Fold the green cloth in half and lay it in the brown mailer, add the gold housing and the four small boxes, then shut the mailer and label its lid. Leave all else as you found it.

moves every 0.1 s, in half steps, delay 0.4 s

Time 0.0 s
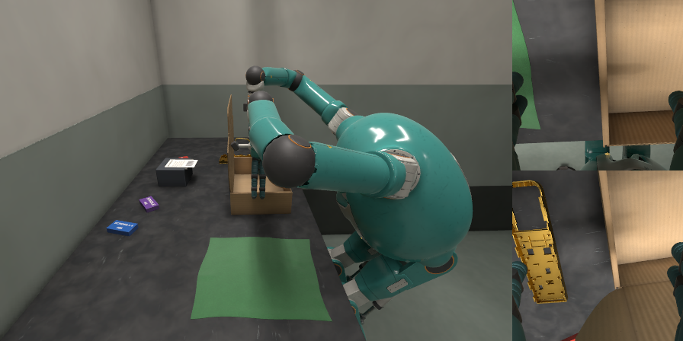C526 R502585511501600500492500400126t500425646i512574647m488574647e549537569 L503595430499600500508500600126t500575645i512426647m488426647e514548357

hold
R500496500 L500496500
R500486500e495502503 L500486500e495504503
R500472500e492496502 L500474500e493502504
R500464500501500502500e494484501 L500464500e496490505
R502454499e497474499 L500454500499500503500e499478506
R503446501e498470497 L501446502e501472506
R500454500e499472498 L502456499e500474504
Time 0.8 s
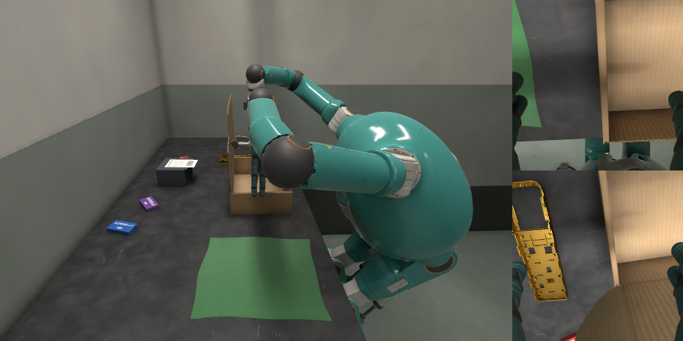C526 R502582511500600500492500400126t500425646i512574647m488574647e548537569 L503593430499600500508500600126t500575645i512426647m488426647e513549357

R500458500500500500500e499468498 L500458500e504470502
R500456500e503462498 L500456500e507462503
R500460500e505462497 L500460500e507464500
R502464499501500502500e505466497 L500462500501500502500e507468500
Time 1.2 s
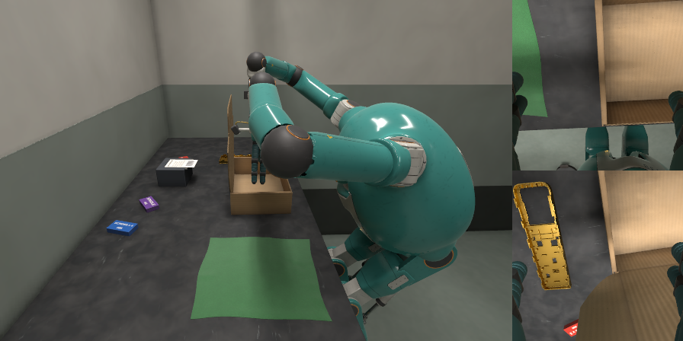C526 R502572511500600500492500400126t500425646i512574647m488574647e547532569 L503582430498600500508500600126t500575645i512426647m488426647e513544358

R502466499e504470500 L500466500e507470500
R501458502e506462499 L502460499e511462503
R501450502e510452496 L503452501e514454503
R502452499e513452494 L501452502e517452504
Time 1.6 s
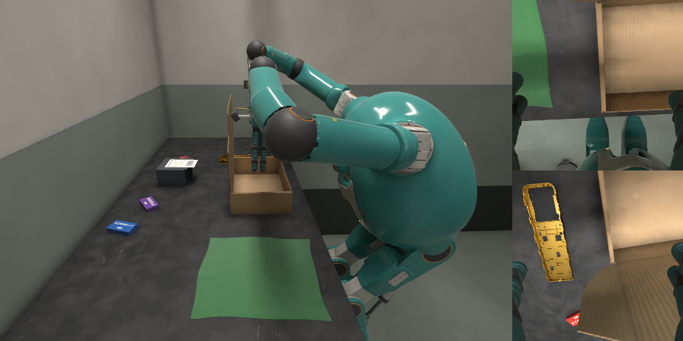C526 R502563511499600500492500400126t500425646i512574647m488574647e548524568 L503573430498600500508500600126t500575645i512426647m488426647e514537359

R502456499e512452493 L500456500e518452503
R500460500e515456493 L500462500e520456502
R498466501e514460492 L500464500e521460504
R498466501e514462489 L500466500e524462504
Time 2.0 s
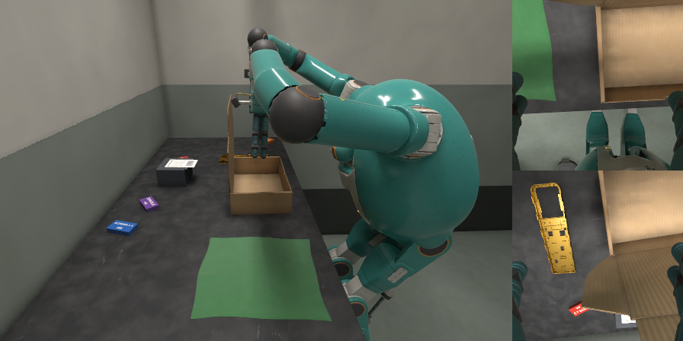C526 R503552511499600500492500400126t500425646i512574647m488574647e549515567 L504563430497600500508500600126t500575645i512426647m488426647e516528359

R498474501e516466488 L500474500e526466505
R497488499499500498500e515474486 L497488499499500498500e526476508
R496504500500500496500e504494491 L496504500500500496500e513496506
R496510500e495508496 Le502508503
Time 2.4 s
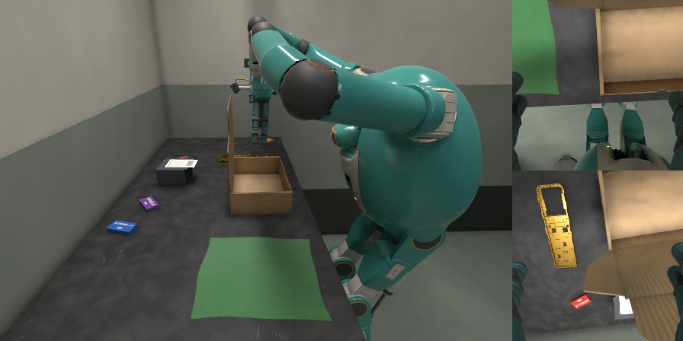C526 R503544511499600500492500400126t500425646i512574647m488574647e552505565 L504554430497600500508500600126t500575645i512426647m488426647e521518360

L497508499
R500490500
hold
L503494501
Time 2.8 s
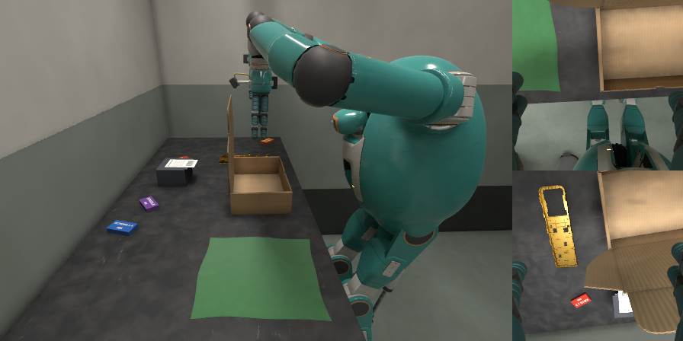C526 R502542511501600500492500400126t500425646i512574647m488574647e555500562 L503553430500600500508500600126t500575645i512426647m488426647e526513361

B500503501
B499508504
B498515508
B497522512
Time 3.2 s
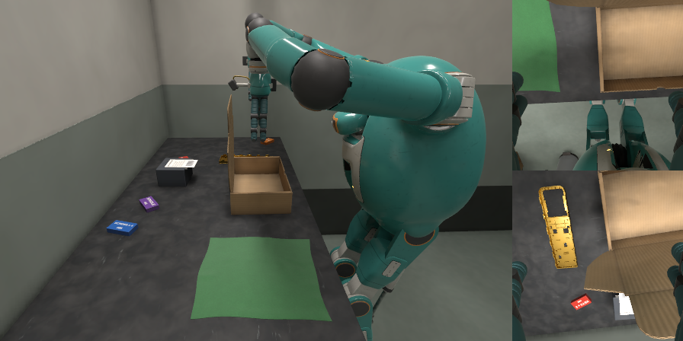C526 R502543511501600500492500400126t500425646i512574647m488574647e554501562 L503553430500600500508500600126t500575645i512426647m488426647e525515361

B496528514
B496531515
B496533516
B496532517
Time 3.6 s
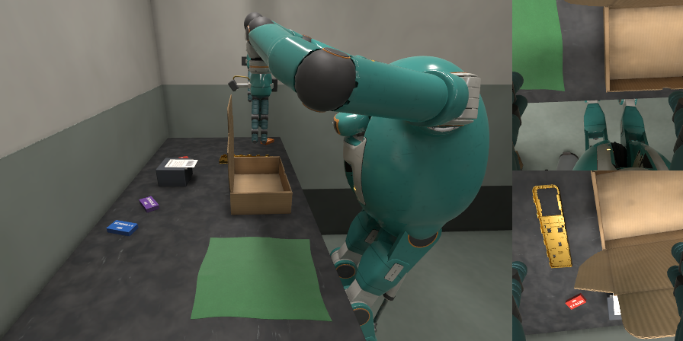C526 R501543505501600500494500400126t500425646i512574647m488574647e552501558 L503553424500600500506500600126t500575645i512426647m488426647e526514357

B496529515
B496525513
B497519510
B499512506
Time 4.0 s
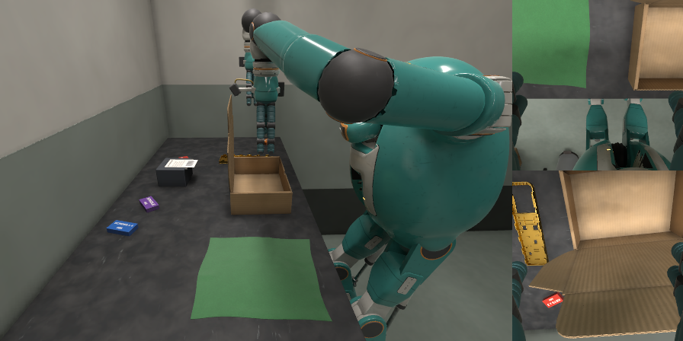C526 R499542488501600500498500400126t500425646i512574647m488574647e548501542 L505553407499600500502500600126t500575645i512426647m488426647e532514340

B500505503
hold
hold
hold
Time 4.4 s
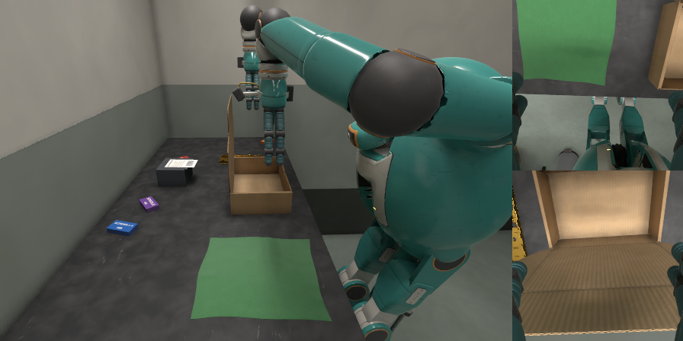C526 R499542470501600500502500400126t500425646i512574647m488574647e545501528 L508553390499600500497500600126t500575645i512426647m488426647e537514325

hold
hold
hold
hold
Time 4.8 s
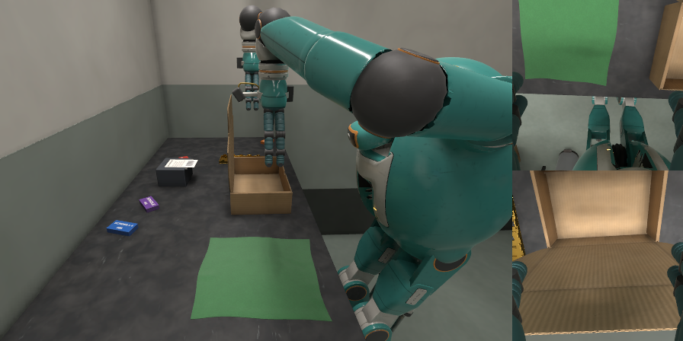C526 R499542470501600500502500400126t500425646i512574647m488574647e545501526 L508553390499600500497500600126t500575645i512426647m488426647e537514323

R503514456t500507500i500493500m500493500 L498530473500472500500t500492500i500508500m500508500e516492473
R504530408500498500500t500512500i500488500m500488500 L494560445500444500500t500488500i500512500m500512500e531500451
R506536388500496500500t500511500i500489500m500489500 L490572431500434500500t500489500i500511500m500511500
R507536393498494501500t500509499i500490499m500490499 L490570434500436500500t500491499i500511499m500511499
R505542401498490501500t500507500i500489500m500489500 L490570438500436500500t500493500i500511500m500511500
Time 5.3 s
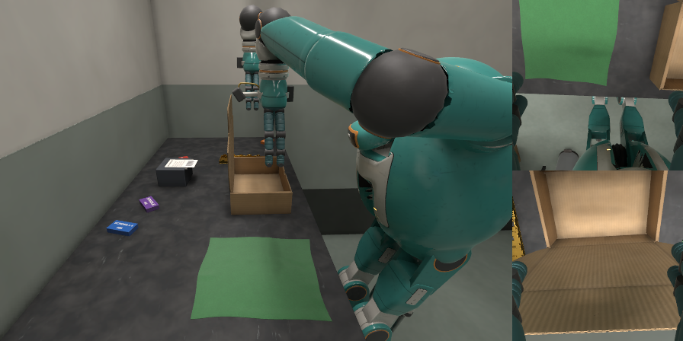C526 R499542470501600500503500400126t500425646i512574647m488574647e545501526 L508553390499600500497500600126t500575645i512426647m488426647e537514323

R503544406500484500500t500506500i500489500m500489500 L491570440500434500500t500494500i500511500m500511500
R505546410500474500500t500506500i500490500m500490500 L490570438500434500500t500494500i500505500m500505500
R504552415498464501500t500507500i500496500m500496500 L489570436500436500500t500493500i500505500m500505500
R505558424498454501500t500507500i500496500m500496500 L489570436500436500500t500493500i500505500m500505500
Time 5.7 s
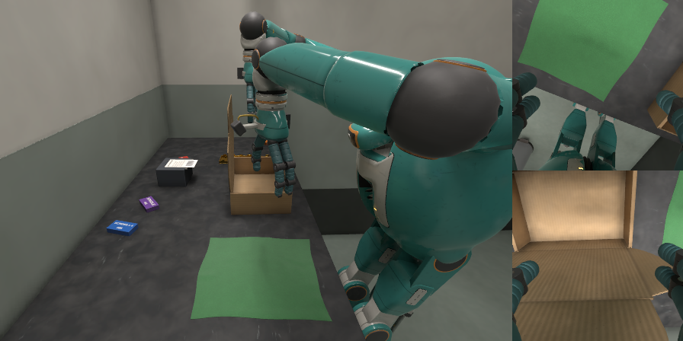C526 R500550448501600500505500400106t500437646i512561647m488561647e536503513 L506567376500600500453500588106t500562646i512439647m488439647e544517313

R504562430500446500500t500501500i500498500m500498500 L488568439500436500500t500501500i500503500m500503500
R504566434501440502500t500507501i500490500m500490500 L490568438500436500500t500492501i500510500m500510500
R504570434499434503500t500503500i500499500m500499500 L490566442500440500500t500498500i500501500m500501500
R503570437500432500500i500498500m500498500 L494540464498462501500t500496500
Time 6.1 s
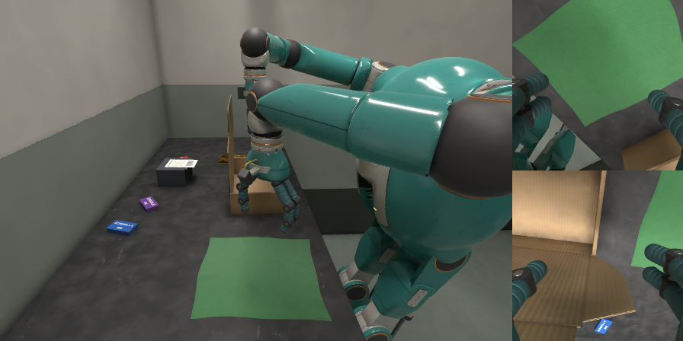C526 R501560428501600500524500403087t500445646i512549647m488549647e529508498 L504583363500600500417500555089t500555646i512449647m488449647e550524304

R503570437500432500500t500501499i500503500m500503500 L498512489t500499499
R504570439498432501500
R504570439500432500500 L501500502500500500500
R503568437501432502500 L500500500
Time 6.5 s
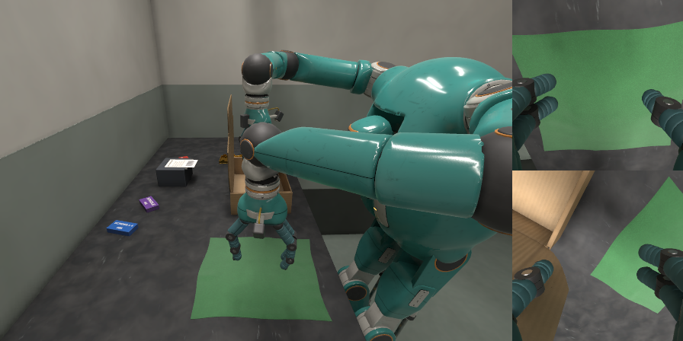C526 R502575413500600500564500423075t500451646i512544647m488544647e525517485 L501598349500600500401500510075t500549646i512456647m488456647e556529299

R502566442501436502500
R501540464498460501500
R500512488
hold
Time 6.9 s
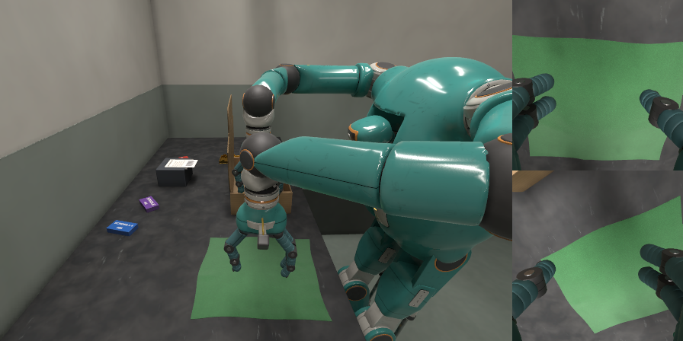C526 R503590399501600500594499465077t500452645i512546647m488546647e525526471 L501600348500600500400500504077t500548645i512453647m488453647e556530298

R501500502500500500500
R501506502 L500506500
R504538500 L504538500
R509572499500502500500 L509572499500502500500
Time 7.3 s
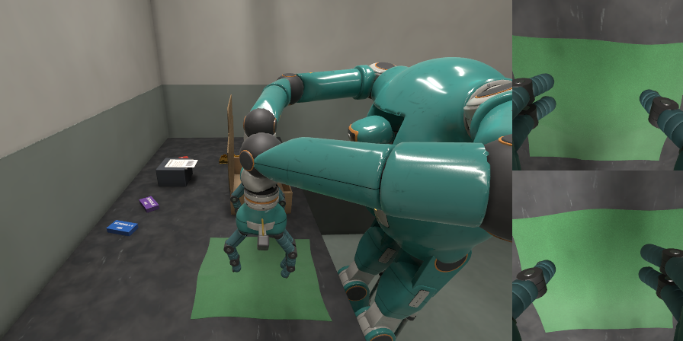C526 R503600391500600500600500496077t500452645i512546647m488546647e526532462 L501600347500600500400500504077t500548645i512453647m488453647e556530298

R512580500 L511580498
R510568501 L508568498
R507550500 L504552500
R503536498 L503536501
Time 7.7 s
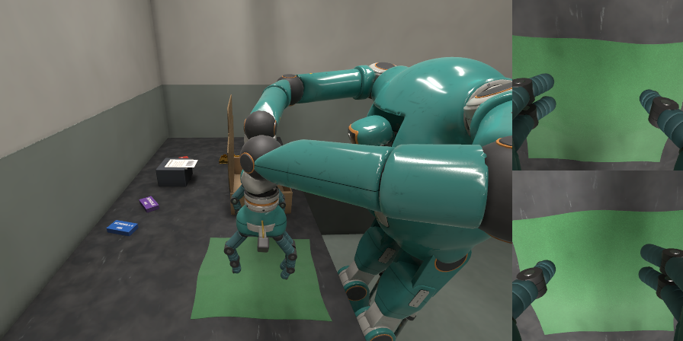C526 R504603391500600500600500496077t500452645i512546647m488546647e527534462 L502603348500600500400500504077t500548645i512453647m488453647e556532299

R500528500 L500526500
R500524500 L500524500
R500514500 L500514500
hold
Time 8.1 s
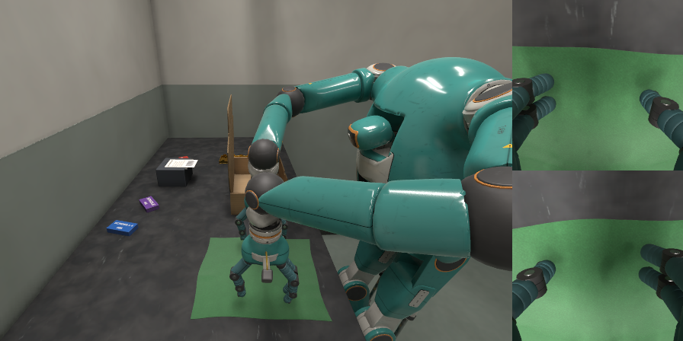C526 R506618391500600500600500495077t500452645i512546647m488546647e528542461 L503618347500600500400500505077t500548645i512453647m488453647e556539299

Ri500501500m500501500
Lm500501500
hold
R500506500 L503508501i500501500
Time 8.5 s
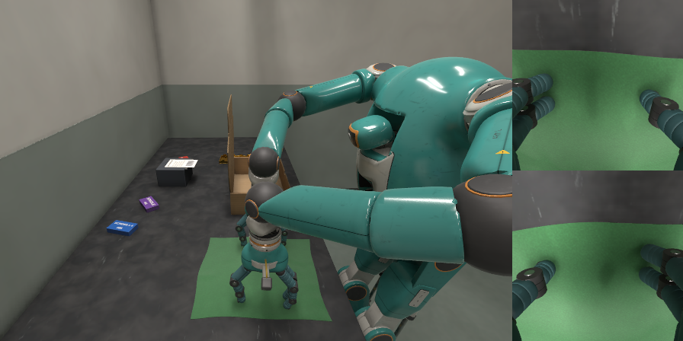C526 R506622391500600500600500495077t500452645i512546647m488546647e529544460 L503622347500600500400500505078t500548645i512452646m488452646e556541300

R500504500t500504500i500496500m500496500 L502506499t500496500i500505500m500505500
Rt500505500i500495500m500495500 Lt500495500i500506500m500506500
Ri500494500m500495500 L500504500
Rt500505500i500494501m500494501
Rt500505500 Li500506501m500506501
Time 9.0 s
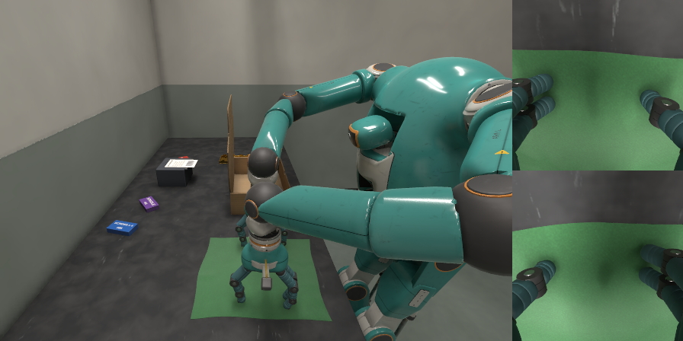C526 R506622391501600499600499495077t500452645i512546646m488546646e529545460 L503622347500600499400500505078t500548645i512453646m488453646e556541300

Rt500505500 Lt500495501
Rt500505500i500495500m500495500 Lt500495500i500501500
Rt500505500 Lt500495500m500505500
Rt500505500
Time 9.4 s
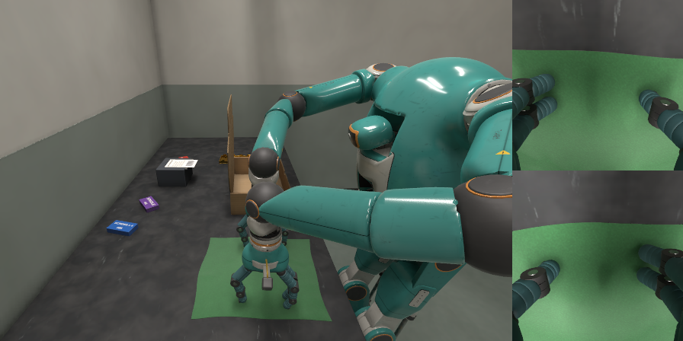C526 R506622391501600500600499495071t500456645i512544646m488544646e529545460 L503622347500600499400500505075t500547645i512454646m488455646e556541300

Rt500505500i500499500m500499500 Lt500495500m500501500
Rt500505500 Lt500495500
Rt500505500 L500506500m500501500
Rt500505500i500499500m500499500 Lt500495500m500501500
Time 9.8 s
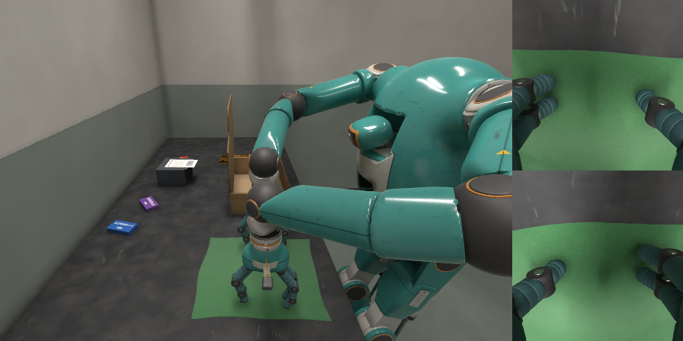C526 R506622391501600500600499495063t500463645i512543647m488543647e529545460 L504622347500600500400500505071t500543645i512455646m488455647e556541300

Rt500505500i500499500m500499500 Lm500501500
Rt500505500i500499500m500499500 Lt500495500
Rt500505500m500499500 Lt500499500
Rt500505500i500499500m500499500 Lt500489498i500509500m500509500
Rt500506499m500499500 Lt500478495i500518499m500518499
Ri500499500 Lt500469491i500525497m500525497
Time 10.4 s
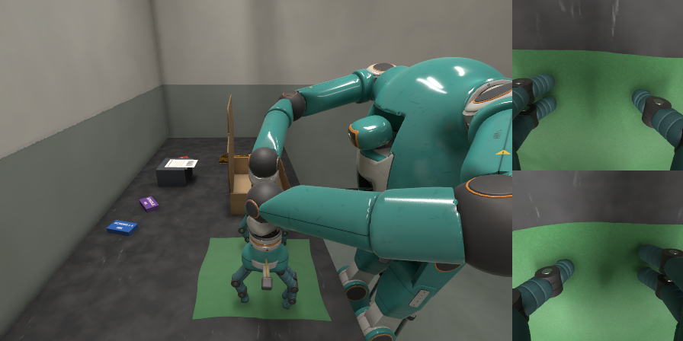C526 R506622391501600500600499495057t500470646i512545646m488545646e529544460 L503622347500600500400500505069t500540646i512454646m488454646e556541300

Rt500506499 Lt500474492i500526496m500526496
Rt500505500 Lt500481494i500523496m500524496
Lt500487496i500518496m500519496
Rt500504501 Lt500490498i500514497m500514497
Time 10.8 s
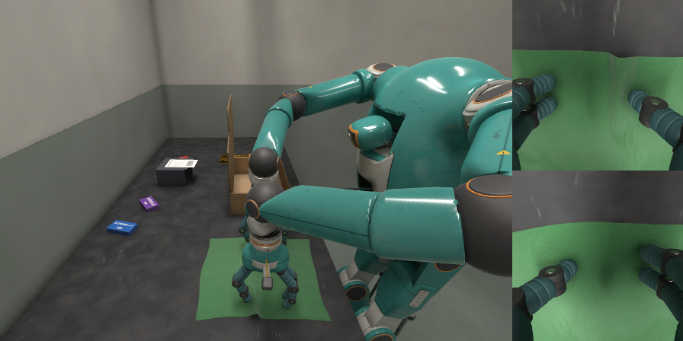C526 R506622391500600500600500495055t500473646i512546646m488546646e529544460 L504622347500600500400500505058t500532644i512457646m488456646e556541300

Rt500505500 Lt500491499i500511498m500511498
Rt500506500 Lt500492499i500509498m500509498
Rt500504499m500499500 Lt500491498i500510498m500510498
Rt500511496i500491500m500491500 Lt500490496i500512496m500511496
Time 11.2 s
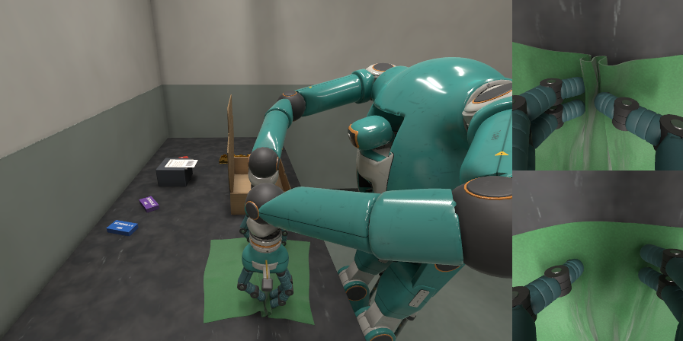C526 R506622391501600500600499495050t500478645i512546646m488546646e529544460 L503622347500600500400500505006t500506637i512483642m488482643e556541300

Rt500521491i500482499m500482499 Lt500489496i500513496m500512496
Rt500527486i500475497m500475497 Lt500488494i500514494m500513495
Rt500521489i500477497m500477497 Li500514494
Rt500515493i500481496m500481496 Lt500488493i500515493m500514494
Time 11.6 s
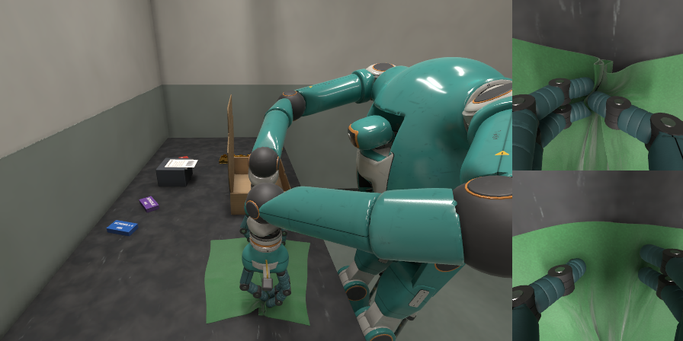C526 R505622391500600500600500495048t500481646i512546646m488546646e529544460 L503622348500600500400500505000t500500638i512489643m488489643e556541300

Rt500509498i500487497m500487497
Rt500507500i500489498m500489498
Rt500508498i500489497m500489497 Li500515494m500514494
Rt500509497i500486496m500487496
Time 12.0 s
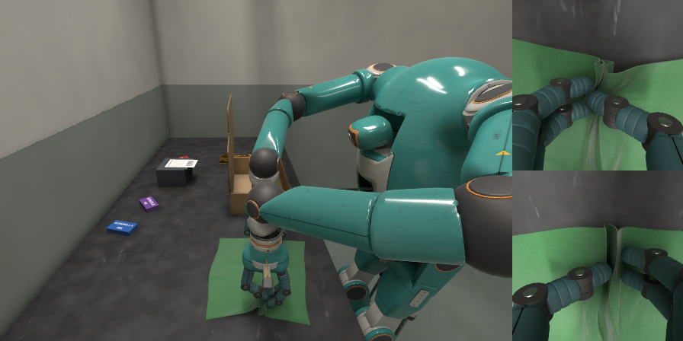C526 R506623391500600500600500495002t500506634i512525644m488525644e529545460 L503622347500600500400500505000t500499639i512489644m488490644e556541300

Rt500512495i500483495m500484495 Lt500487493
Rt500509497i500486496m500486496 Lt500490496i500513495m500512496
Rt500506498i500488497m500488497 Lt500492497i500511496m500510497
R501492502t500505498i500488496m500489497 L501492497t500493497i500510496m500509496
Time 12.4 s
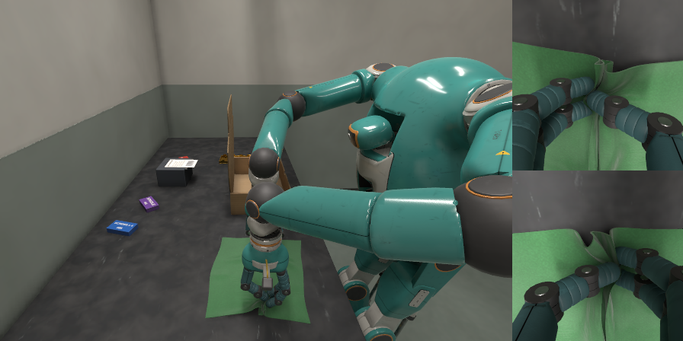C526 R506622391500600500600500495000t500510637i512521645m488521645e529544460 L503622347500600500400500505000t500500639i512489644m488490644e556541300

R501470502t500504498i500489496 L502470499t500494497i500510496m500509496
R498452501t500503499i500490497m500490497 L500452500t500494498m500508497
R498444501i500491497m500491497 L498444501t500495498i500509497
R501458502 L499460498
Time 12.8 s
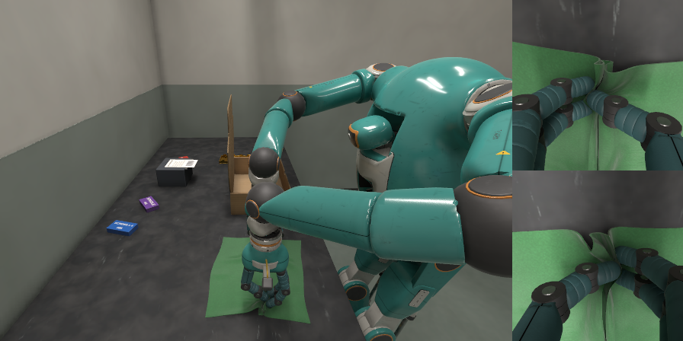C526 R506622391500600499600500495000t500510639i512522646m488522646e529544460 L503622347500600500400500505000t500500640i512489645m488490645e556541300

Rt500502499 L500482500t500495498
R500498500i500492497
Rm500492497
hold
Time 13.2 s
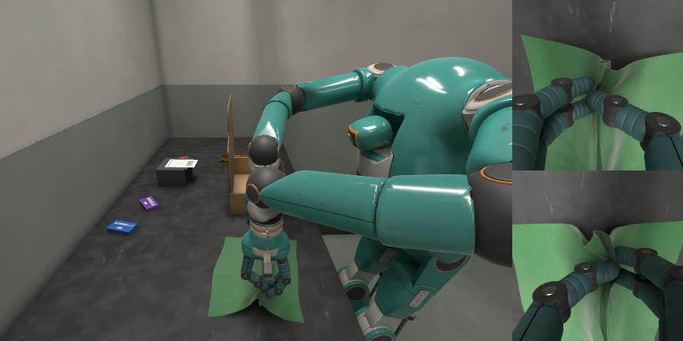C526 R506613391500600500600500495000t500510639i512522646m488522646e527539461 L503613347499600500400499505000t500500641i512489645m488489645e557537298

hold
R501502502m500492498 Lt500495498
R500482500 L500480500
R499444498 L500442500m500508497
R501414497 L499416503
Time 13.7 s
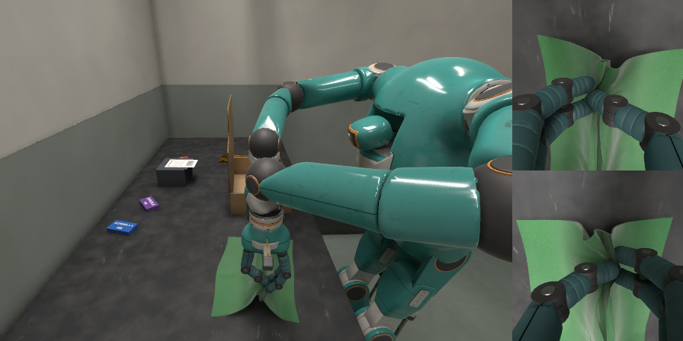C526 R506610391500600500600500495000t500510639i512521646m488521646e527538462 L503610347500600500400500505000t500500641i512489646m488490645e557535298

R502410496 L500410504
R501412497 L500412504
R500412500 L499414506
R502422511 L502424515
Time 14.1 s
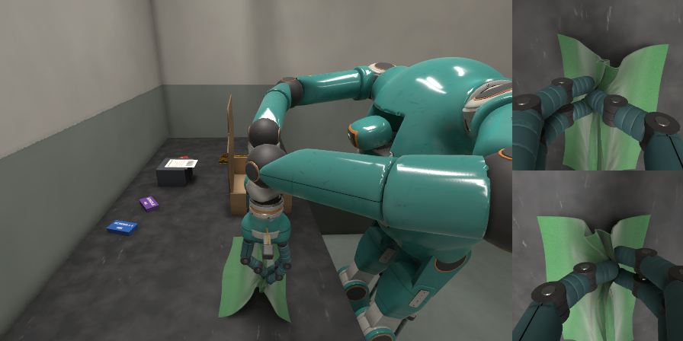C526 R505602391500600500600500495000t500509639i512521646m488521646e527534462 L503602347499600500400499505000t500500641i512489646m488489646e558533298

R504436526 L504436530
R507454545 L509454549
R508470563t500502499 L510470566
R512486580500498500500 L513484581499498498500e459492540
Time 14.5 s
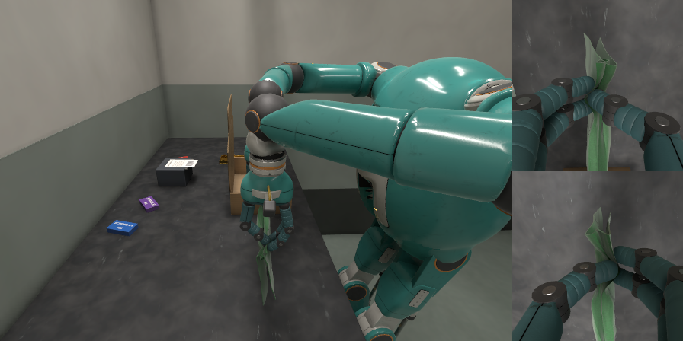C526 R506583391500600500600500495000t500509640i512521646m488520646e526523463 L503583349499600500400499505000t500500641i512489646m488490646e558524297

R512496591 L514494592
R513498598499496498500 L516498598500496500500
R513502598 L518502597
R513500598502498499500 L518500597
